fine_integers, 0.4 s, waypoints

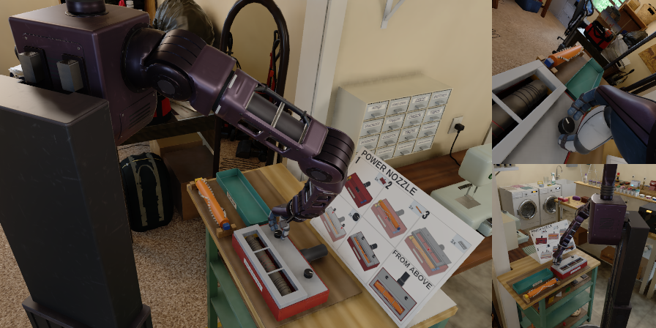R 325 -314 73, 0 0 -100, 62 79 0, 32, tips 13 17 104, 20 61 105, 6 61 106, -8 33 56, -18 33 50. Base. Camera -481 -496 854, 78 29 -56, 37 -93 4
32464,-31374,7318,-10261,-29653,-25,3153,1315,1707,10442,1975,6110,10521,569,6130,10559,-825,3320,5572,-1765,3260,4989,0,0,0

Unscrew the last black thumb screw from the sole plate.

32224,-31247,7305,-22446,-21946,44,3167,1312,1717,10443,1941,6182,10572,568,6200,10582,-829,3330,5487,-1745,3250,4989,14,0,2
